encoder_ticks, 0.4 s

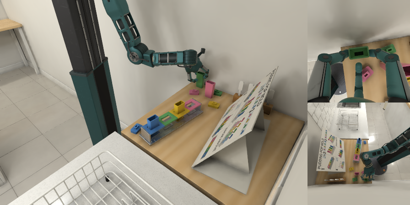R joints 5 14 86 62 -105 63, 489 125 983, 28 43 -86, 49 -83 -26, 41, tips 0 -33 153, 29 17 152, -17 10 149. Torso joints 838. Base. Camera 599 -906 1549, -28 76 -59, 95 32 -5
2106,2208,3029,2756,853,2764,41,0,-33,153,29,17,152,-17,10,149,838,0,0,2048

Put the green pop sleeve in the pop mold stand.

2143,2167,3209,2780,847,2923,26,0,-26,151,20,12,150,-19,11,150,838,0,0,2048
